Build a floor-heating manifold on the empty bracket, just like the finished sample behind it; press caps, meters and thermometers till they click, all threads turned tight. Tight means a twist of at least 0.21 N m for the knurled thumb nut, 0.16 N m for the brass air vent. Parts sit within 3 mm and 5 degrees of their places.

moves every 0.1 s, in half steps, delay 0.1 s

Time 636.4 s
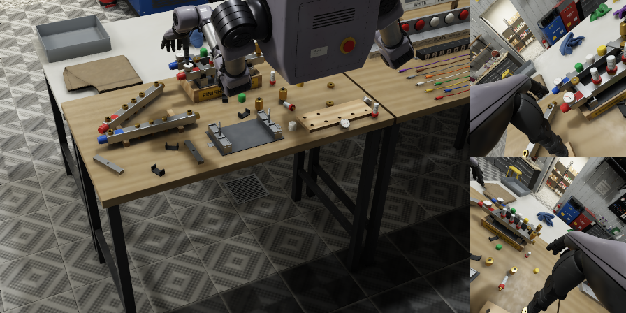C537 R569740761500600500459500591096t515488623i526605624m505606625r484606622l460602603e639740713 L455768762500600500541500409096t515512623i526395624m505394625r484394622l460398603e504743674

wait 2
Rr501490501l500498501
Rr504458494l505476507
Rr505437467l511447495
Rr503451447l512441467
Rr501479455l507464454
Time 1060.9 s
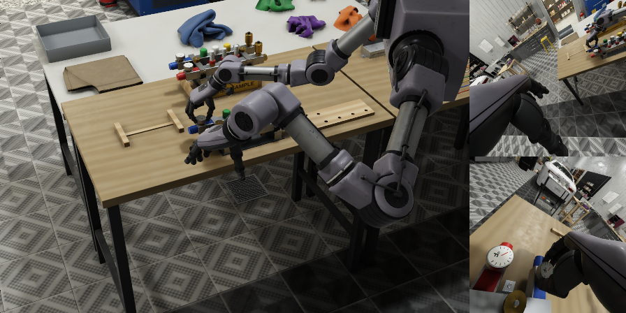C537 R474804711497600500401497487029t514523624i522567625m505568625r488543556l472541551e573741689 L497714530500600500576500435096t515512623i526395624m505394625r484394622l460398603e581705489

R499478501
R499478501499500499500
R500488500t506537485i498480493m500481492
R497494500t505535487i498481494m500482493
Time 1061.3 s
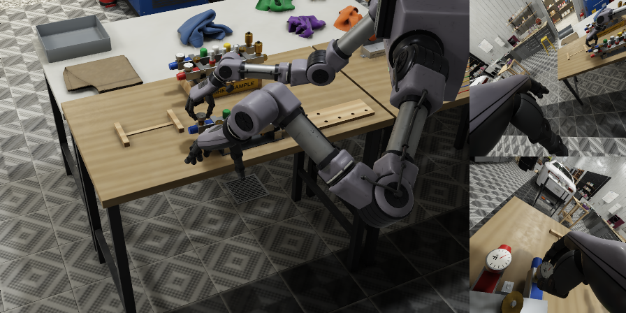C537 R474801711498600500401498487029t514523624i522567625m505568625r488543556l472541551e574741690 L497714530500600500576500435096t515512623i526395624m505394625r484394622l460398603e581705489

hold
hold
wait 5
R500500500500502500500
R500502500501506501500
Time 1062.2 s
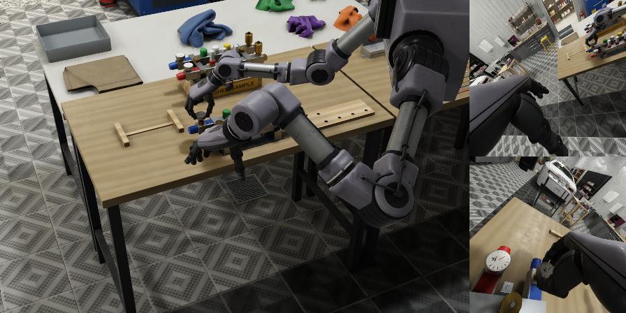C537 R473801711498600499401498487029t515523624i522567626m505568625r488543556l472541551e573741690 L497714530500600500576500435096t515512623i526395624m505394625r484394622l460398603e581705489

hold
R501502499
R500500500
R500504500
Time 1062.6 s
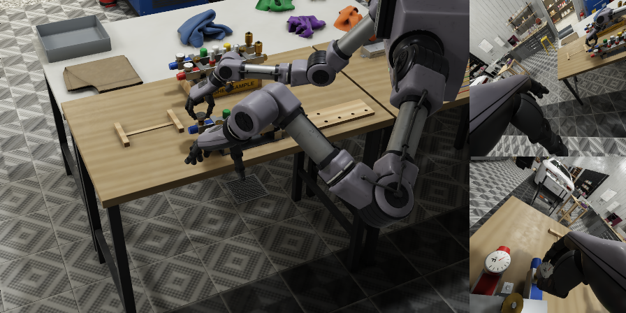C537 R473801711497600500401497490029t515523624i522567626m505568625r488543556l472541551e574742689 L497714530500600500576500435096t515512623i526395624m505394625r484394622l460398603e581705489

R500508500
R499510501
R500510500
R500512500
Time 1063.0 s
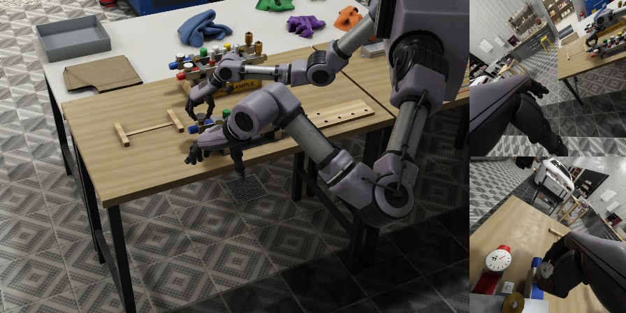C537 R473802711497600500401497490029t515523624i522567626m505568625r488543556l472541551e574742689 L497714530500600500576500435096t515512623i526395624m505394625r484394622l460398603e581705489

R500514500t505538484i498479492m500481491
R500498500t506540483m500480491
Rm500481491
Rt505541483
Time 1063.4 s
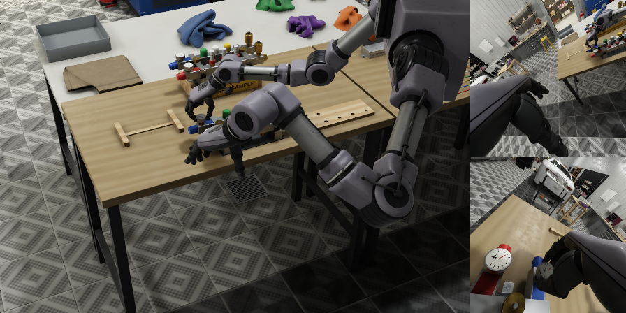C537 R473803711497600500401497490029t515522624i522566625m505567625r488543556l472541551e573741689 L497714530500600500576500435096t515512623i526395624m505394625r484394622l460398603e581705489

hold
hold
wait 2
R501502501
R503504500
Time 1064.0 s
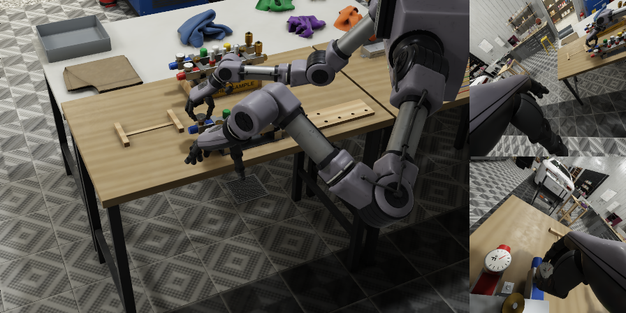C537 R473803711497600500401497490029t515523624i522566625m505567625r488543556l472541551e573741689 L497714530500600500576500435096t515512623i526395624m505394625r484394622l460398603e581705489

R503508500
R506514500
R507516499
R510518498
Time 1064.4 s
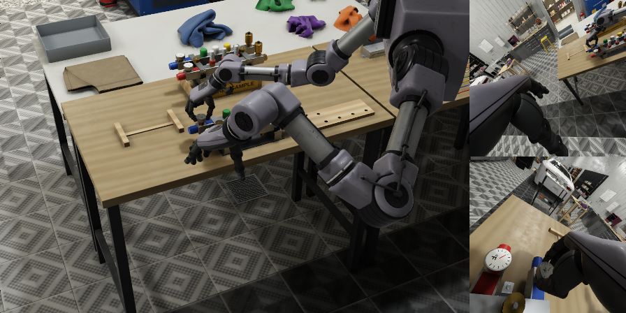C537 R473803711497600500401497490029t515523624i522566625m505567624r488543556l472541551e574742689 L497714530500600500576500435096t515512623i526395624m505394625r484394622l460398603e581705489

R510520498499500499500
R511524500
R511528500
R513530498
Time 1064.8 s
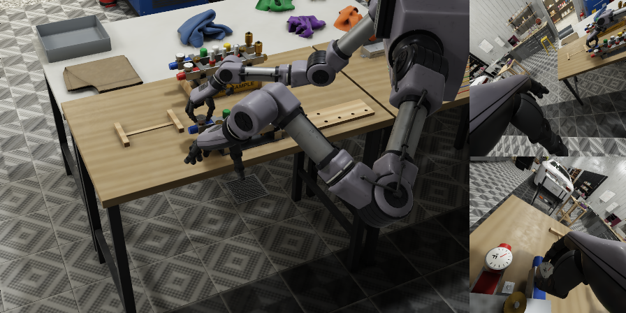C537 R473805711496600500401496490029t515523624i522567625m505568624r488543556l472541551e574742689 L497714530500600500576500435096t515512623i526395624m505394625r484394622l460398603e581705489

R511526497t504540483m500482493
R511528497
R504502499500500500500
hold
R503504500
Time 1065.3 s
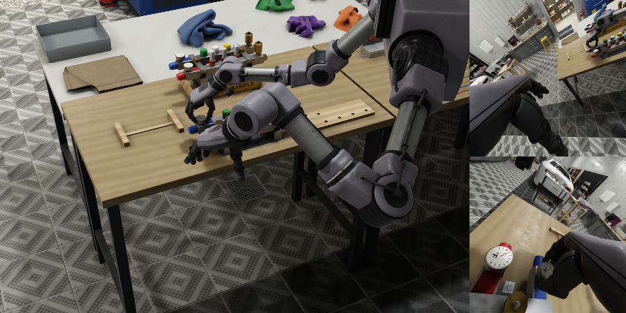C537 R473805711496600500401496490029t515523624i522566625m505568625r488543556l472541551e574742689 L497714530500600500576500435096t515512623i526395624m505394625r484394622l460398603e581705489

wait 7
Rt505540484m500480492
hold
hold
R503500500
R503496500
hold
hold
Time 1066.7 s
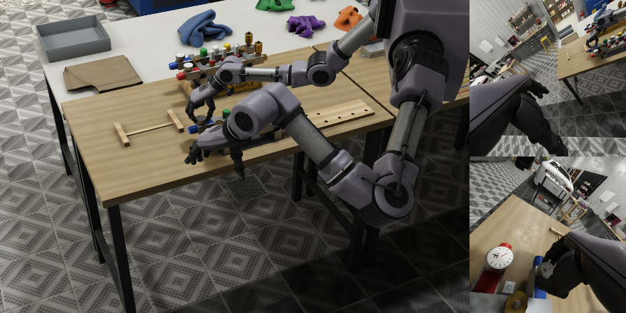C537 R474805711496600500401496490029t514524624i522567625m505569625r488543556l472541551e574742689 L497714530500600500576500435096t515512623i526395624m505394625r484394622l460398603e581705489

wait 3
R500498500500504500500
R500498500500508500500
R500500500500512500500
R501502501500510500500
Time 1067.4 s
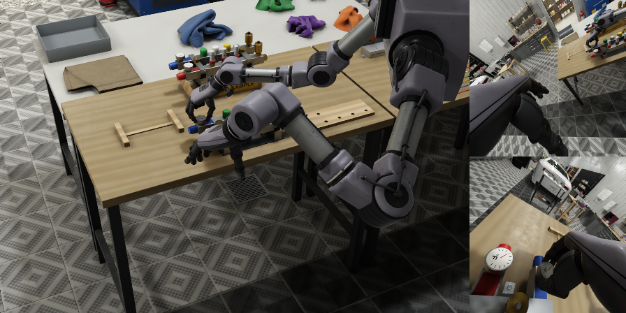C537 R474805711496600500400496492029t514524624i522567625m505569625r488543556l472541551e574742688 L497714530500600500576500435096t515512623i526395624m505394625r484394622l460398603e581705489

R503506503500508500500t507539484m500479491
R504510501t507536486i498480493m500481491
R506514500t507539484i498478493m500479491
R508516500500500497500i498478492m500480491
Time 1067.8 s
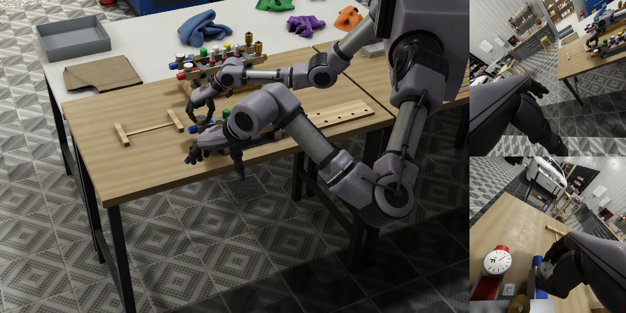C537 R473805711495600500400495498029t515523624i522567625m505568625r488543556l472541551e575743687 L497714530500600500576500435096t515512623i526395624m505394625r484394622l460398603e581705489

R510520498
R511524500
R513528498
R503502500500500500500t505540484m500481493
hold
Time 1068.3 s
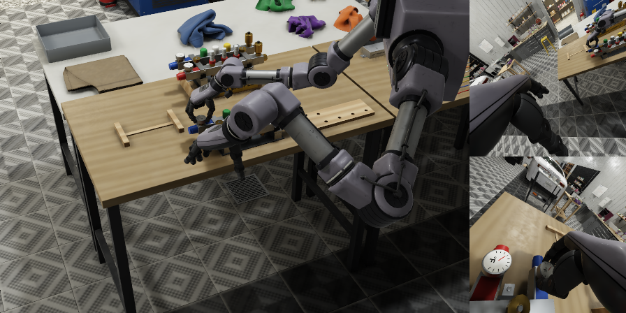C537 R473805711495600500400495498029t515523624i522566625m505567624r488543556l472541551e575743687 L497714530500600500576500435096t515512623i526395624m505394625r484394622l460398603e581705489

hold
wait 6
R501506501
R503510503
R504514501
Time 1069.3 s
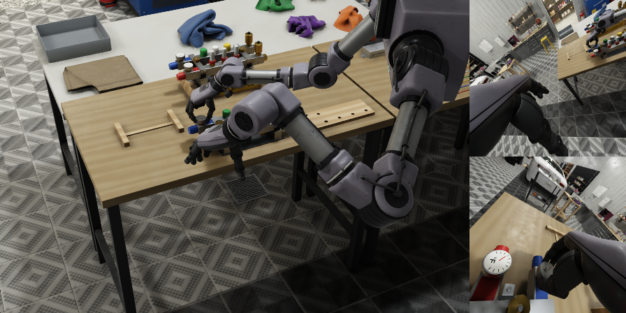C537 R473805711495600500400495498029t515523624i522566625m505568625r488543556l472541551e575743687 L497714530500600500576500435096t515512623i526395624m505394625r484394622l460398603e581705489

R507516501
R508520500
R508524500
R511528500
R501500499500500500500
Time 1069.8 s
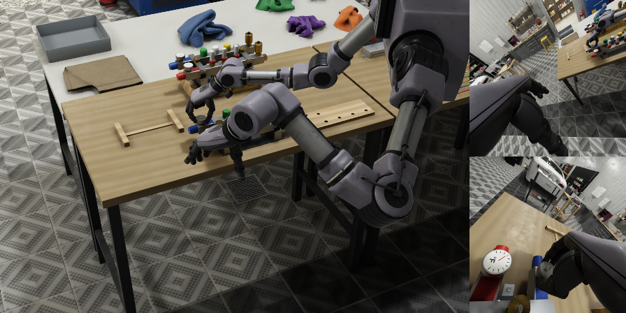C537 R473805711494600500400494498029t515523624i522566625m505567625r488543556l472541551e575743687 L497714530500600500576500435096t515512623i526395624m505394625r484394622l460398603e581705489

R503500500
hold
hold
hold
hold
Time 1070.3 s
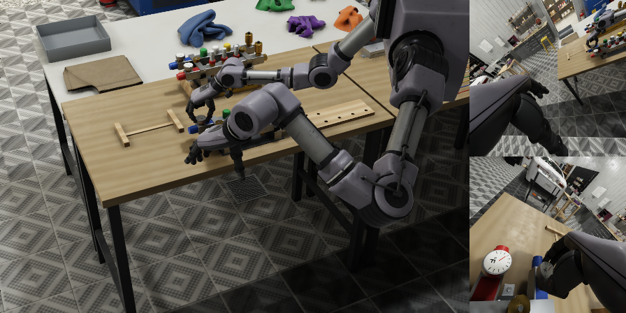C537 R473805711494600500400494498029t514523624i522566625m505568625r488543556l472541551e575743687 L497714530500600500576500435096t515512623i526395624m505394625r484394622l460398603e581705489

R501502501500500497500
R501502501500494497500
R501502501500488500500
R501502501500488500500
R501502501500490500500
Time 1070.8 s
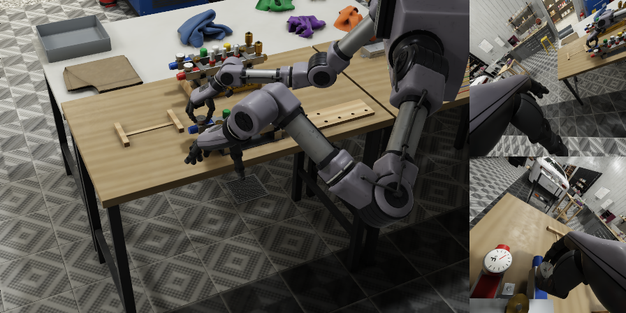C537 R473805711495600500400495494029t515523624i522566625m505568625r488543556l472541551e575743688 L497714530500600500576500435096t515512623i526395624m505394625r484394622l460398603e581705489

hold
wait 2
R501504501t502522494i499489497m500490496
Rt500501500i500499500m500499500
Rt500499500i500501500m500501500
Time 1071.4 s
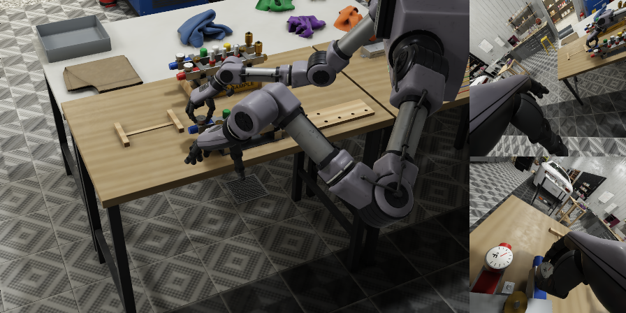C537 R473805711495600500401495490029t515523624i522567625m505568625r488543556l472541551e574742689 L497714530500600500576500435096t515512623i526395624m505394625r484394622l460398603e581705489

hold
R503504500i500501500m500501500
Rt500499500
R500498500t500495500i500504500m500504500r500500501
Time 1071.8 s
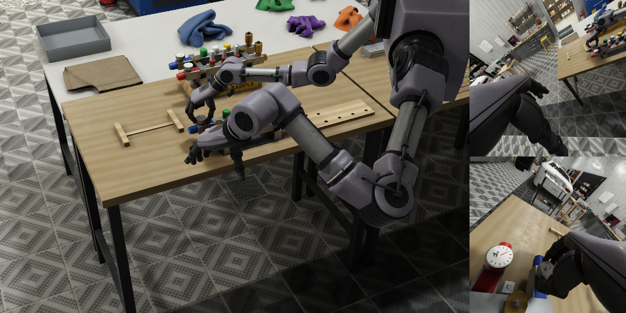C537 R473805711495600500401495490034t516521624i522569626m505570625r488543556l472541551e574742689 L497714530500600500576500435096t515512623i526395624m505394625r484394622l460398603e581705489

R500490500t500493500i501508500m500508500r500498505l500498504
R503476503i501510499m500510499r500497506l501497505
R509464508500498500500t500501500i500502500m500502500r500498507l501498506
R526462522499494499500t499500500i500501500m500501500r500500505l500499504
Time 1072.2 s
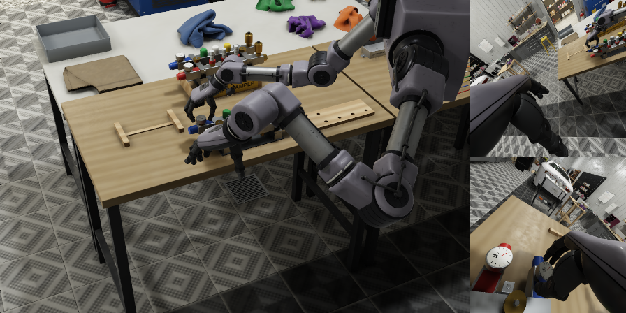C537 R474804711495600500401495490045t515516624i523576626m505576625r488541559l472539553e575743689 L497714530500600500576500435096t515512623i526395624m505394625r484394622l460398603e581705489

R544464538500492497500m500499500r500500504l500500503
R563476556500490497500t500499500
R573490566500488497500l500500501
R580500573500486497500
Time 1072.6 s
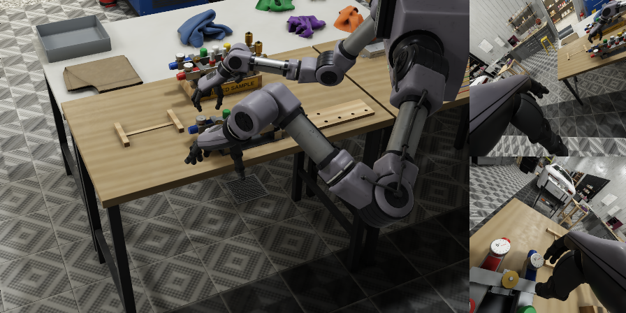C537 R482796718496600500401496484048t515516624i523578626m505578625r489540566l473538559e583746697 L497714530500600500576500435096t515512623i526395624m505394625r484394622l460398603e581705489

R583504573500486497500
R581508571499486499500
R580514570499486499500
R578520571500486497500
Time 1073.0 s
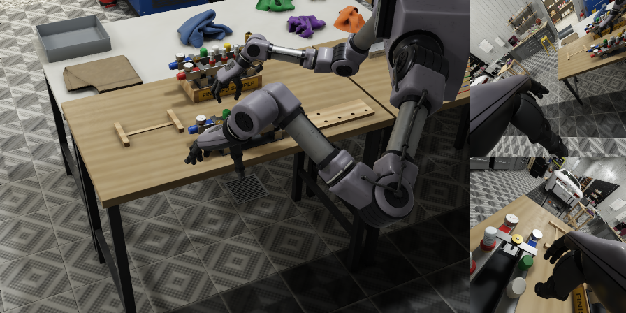C537 R500796733497600500403498474048t515515624i523578626m505578625r489540566l473538559e599745713 L497714530500600500576500435096t515512623i526395624m505394625r484394622l460398603e581705489

R577524570500486497500
R577526570500486497500
R577528567500488497500
R567530557500490497500
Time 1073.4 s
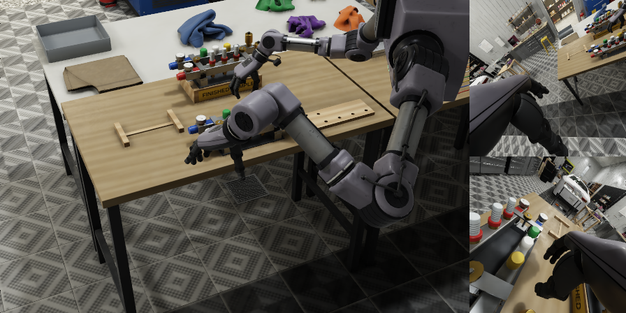C537 R516801748499600500406499465048t515515624i523578626m505578625r489540566l473538559e611739726 L497714530500600500576500435096t515512623i526395624m505394625r484394622l460398603e581705489

R550530543499492499500
R530524527499494499500
R513516513
hold
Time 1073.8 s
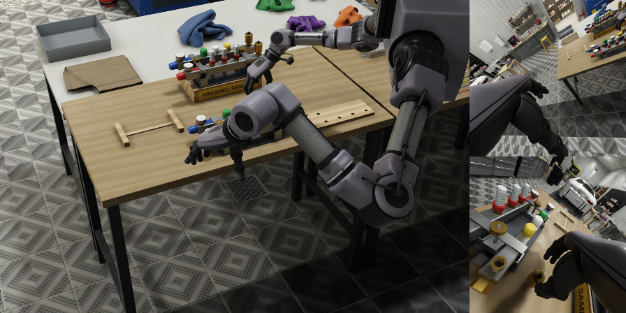C537 R527807758500600500409500459048t515515624i523578626m505578625r489540566l473538559e615735732 L497714530500600500576500435096t515512623i526395624m505394625r484394622l460398603e581705489

R500502500
hold
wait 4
R500506500
R500514500501500501500t500502500i500498500m500499500
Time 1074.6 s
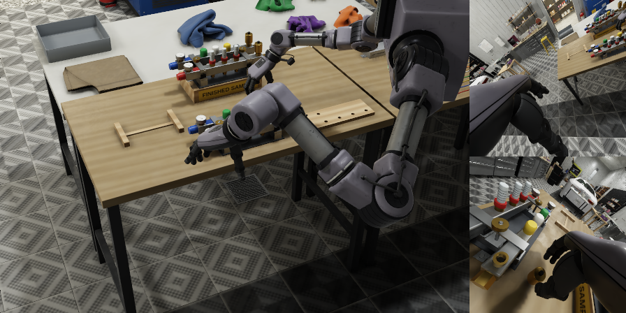C537 R528808758501600500409500459048t515515624i523578626m505578625r489540566l473538559e615735732 L497714530500600500576500435096t515512623i526395624m505394625r484394622l460398603e581705489

R497528500t500501500i500499500m500500501
R497540500t500507500i500497500m500497500r500500499
R497540500t500501500i500498500m500499500r500500501
R500532500t500503500i500496500m500496500
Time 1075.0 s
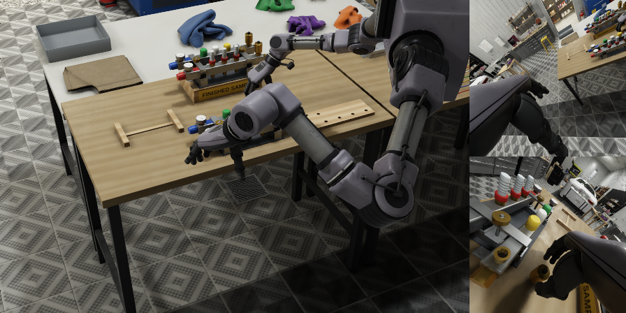C537 R527812758500600500409500459046t515517624i523577626m505578626r489540566l473538559e612737730 L497714530500600500576500435096t515512623i526395624m505394625r484394622l460398603e581705489

R503520500t500504500i499495500m500495500r500500501
R501512499i499494500m500495500
Rt500504500i499494500m500495500
Rt500504500i499494500m500495500
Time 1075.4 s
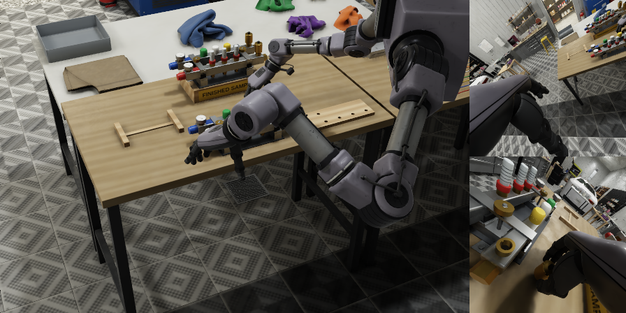C537 R527818758500600500409500459034t515522624i523571626m505572625r489540567l473538559e609738728 L497714530500600500576500435096t515512623i526395624m505394625r484394622l460398603e581705489

Rt500504500i499494500m500495500
Rt499500500i500499500m500495500
Rt500499500m500495500
Rt500507499i500495499m500498499r500500499
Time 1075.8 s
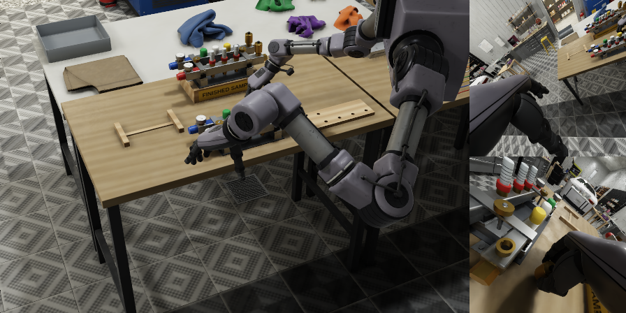C537 R527818758500600500409500459028t515524625i522566626m505567626r489540567l473538559e609738728 L497714530500600500576500435096t515512623i526395624m505394625r484394622l460398603e581705489

Rt501517496i499491497m500495497r500500497l500500498
Rt502519495i499491497m500495497
Ri499491498m500493498r500500497l500500497
R499496501i499490498m500493498r500500497
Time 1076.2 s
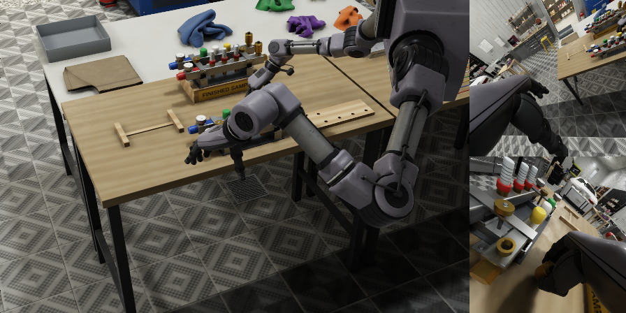C537 R527819758500600500409500459025t515526624i522565625m505566625r489540564l473538558e609738728 L497714530500600500576500435096t515512623i526395624m505394625r484394622l460398603e581705489

R500488500500498500500m500492497r500500497l500500498
R503472497500492500500i499489497r500500497l500500498
R507456493500484500500
R517440486500470500500r500501497l500501498
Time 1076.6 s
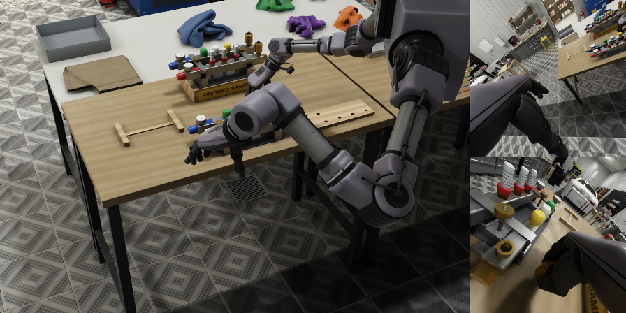C537 R527817758500600500409500457025t515526624i522565626m505566625r489540561l473538555e610737729 L497714530500600500576500435096t515512623i526395624m505394625r484394622l460398603e581705489

R524430476501456499500t502519495i499488497m500491497l500501498
R528430471501444499500t502521494i499487496m500490496r500501498l500501498
R531436469500440500500t502522493r500501498l500501498
R531450469500438500500
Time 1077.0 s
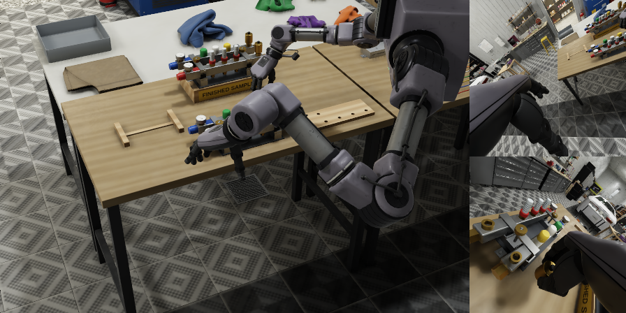C537 R531804754500600502423501436025t515526624i522565626m505566625r488541558l473539553e617732735 L497714530500600500576500435096t515512623i526395624m505394625r484394622l460398603e581705489

R532462470501438499500t503522493r500501499l500501499
R531472469499438499500i499487496r500501499
R529486470499442499500
R525502474500450500500
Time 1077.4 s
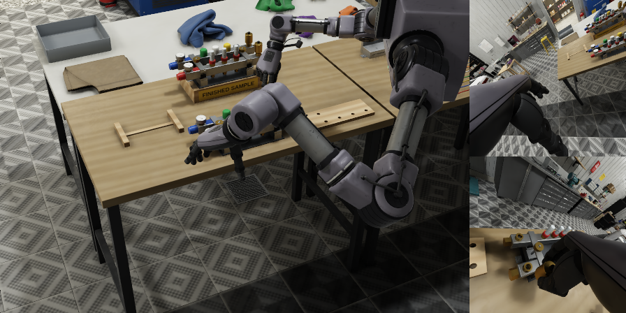C537 R539794747499600503463502407024t515526624i522565626m505566625r488542556l472540551e617729739 L497714530500600500576500435096t515512623i526395624m505394625r484394622l460398603e581705489

R518514479500462500500
R510516490500478497500
R504512496
R501506499500498500500
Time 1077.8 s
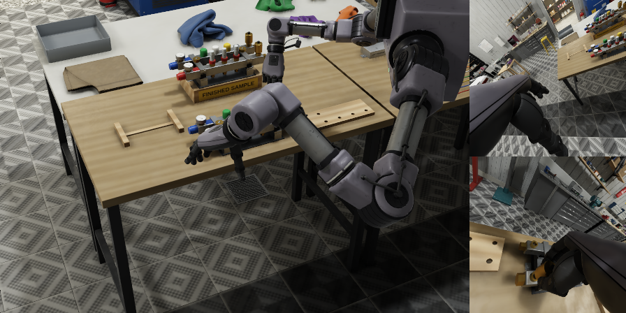C537 R543796743498600503490503401024t515526624i522565626m505566625r488543555l472540551e615732735 L497714530500600500576500435096t515512623i526395624m505394625r484394622l460398603e581705489

hold
hold
R499500501
hold
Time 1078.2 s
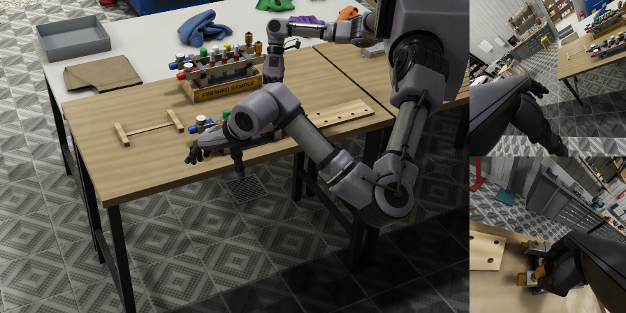C537 R543796743498600503491503400024t515526624i522565626m505566625r488543555l472540551e615733735 L497714530500600500576500435096t515512623i526395624m505394625r484394622l460398603e581705489

hold
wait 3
R500500500499500499500
R497502500496500496500
R497502500494500494500
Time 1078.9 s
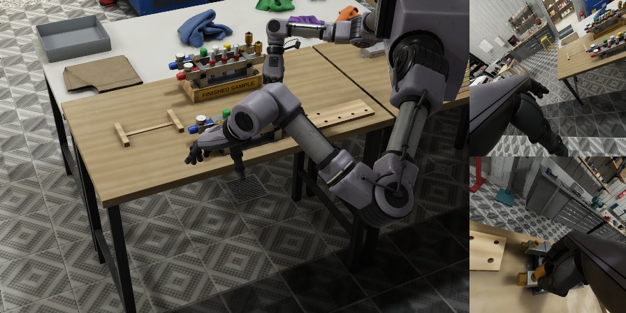C537 R543797743499600502491502400024t515526624i522565626m505566625r488543555l472540551e614733735 L497714530500600500576500435096t515512623i526395624m505394625r484394622l460398603e581705489

hold
hold
R500502500
R500506500
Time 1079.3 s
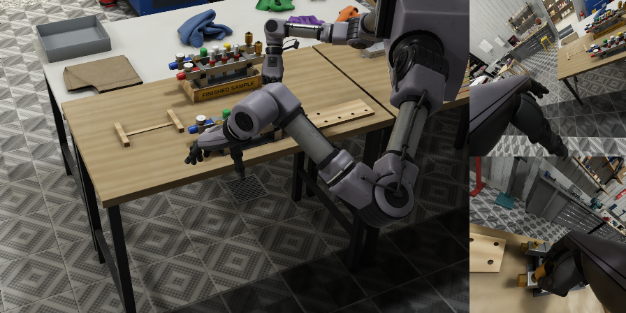C537 R543797743501600500491500400024t515526624i522565626m505566625r488543555l472540551e612733734 L497714530500600500576500435096t515512623i526395624m505394625r484394622l460398603e581705489

R500510500
R500510500
R499510501
R499510501
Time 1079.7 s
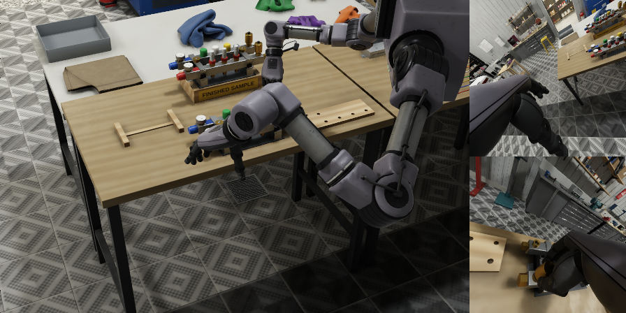C537 R543799743501600500491500400024t515526624i522565626m505566625r488543555l472540551e611734733 L497714530500600500576500435096t515512623i526395624m505394625r484394622l460398603e581705489

R500512500
R500500500
hold
R500500500t504521494
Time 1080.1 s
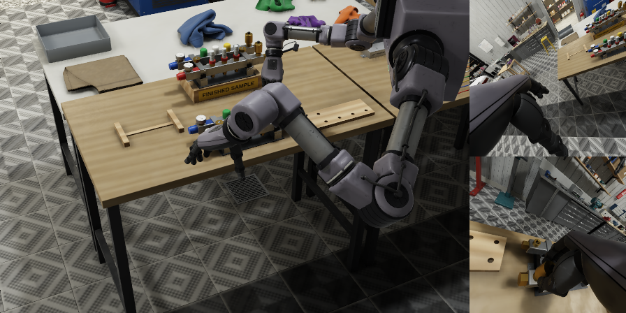C537 R543800743501600500491500400024t515526624i522565626m505566625r488543555l472540551e610734732 L497714530500600500576500435096t515512623i526395624m505394625r484394622l460398603e581705489

hold
hold
hold
R500500500500546500500
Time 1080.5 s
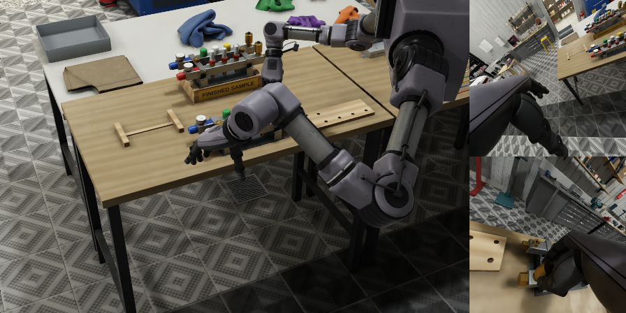C537 R543800743501600500491500400024t516526624i522565626m505565625r488543555l472540551e610734733 L497714530500600500576500435096t515512623i526395624m505394625r484394622l460398603e581705489

R500500500500590500500t502519495i499488496m500492497
R503500500500610500500t501516496i499489497m500494499
R501502501501610501500t502514497i499490497m500494499
R501502501501608501500t502513497m500495498
